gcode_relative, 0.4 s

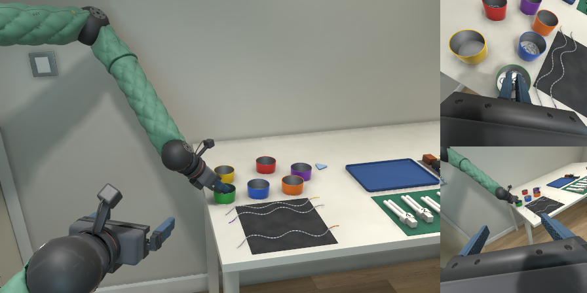R 605 -75 1060, 30 91 -27, 95 -32 -3, 110. L 795 427 820, 64 29 -71, 41 -91 0, 9. Camera 712 -689 1467, 6 91 -41, 100 -8 -3

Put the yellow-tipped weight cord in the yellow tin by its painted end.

T2 G91 G1 X-0.1 Y0.0 Z5.6 A0.0 B0.0 C0.0 S20.0
